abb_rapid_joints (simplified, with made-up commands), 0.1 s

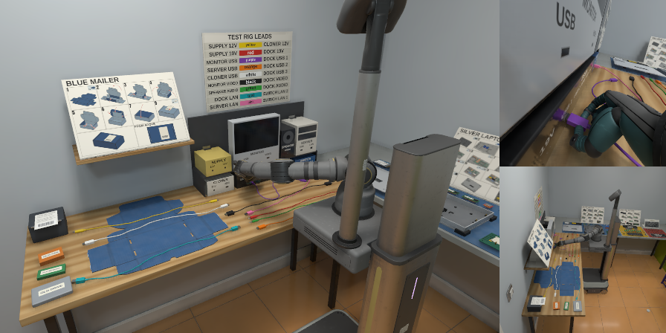R joints -53 94 -70 60 32 51 129, 635 74 17, 54 -7 -84, -11 -99 0, 5, tips 14 26 91, 15 50 91, 5 38 52. Torso joints 579. Base. Camera -618 847 753, 79 -47 -40, -52 -86 -1
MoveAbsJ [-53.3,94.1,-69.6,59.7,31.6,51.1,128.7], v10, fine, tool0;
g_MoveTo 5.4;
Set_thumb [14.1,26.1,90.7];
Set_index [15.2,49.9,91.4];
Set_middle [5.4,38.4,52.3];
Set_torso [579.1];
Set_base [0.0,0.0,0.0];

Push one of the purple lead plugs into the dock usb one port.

MoveAbsJ [-50.9,95.5,-70.8,55.0,31.3,53.3,131.8], v200, fine, tool0;
g_MoveTo 0.0;
Set_thumb [19.1,47.3,78.1];
Set_index [19.5,31.1,77.5];
Set_middle [5.4,38.4,52.4];
Set_base [0.1,0.2,0.0];
